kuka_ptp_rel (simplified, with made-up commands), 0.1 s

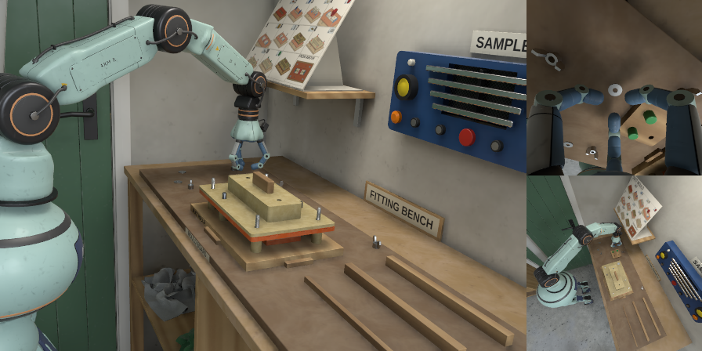R joints -25 54 60 -3 60 116, 579 272 51, -1 0 -100, 1 -100 0, 33, tips 0 -24 132, 21 12 132, -21 12 132. Torso joints 291. Base. Camera -24 -1071 475, 43 86 -29, 90 -43 6

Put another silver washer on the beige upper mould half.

PTP_REL {A1 0.07, A2 0.88, A3 -0.08, A4 -0.01, A5 -0.81, A6 -0.02}
GRIP(32.5)
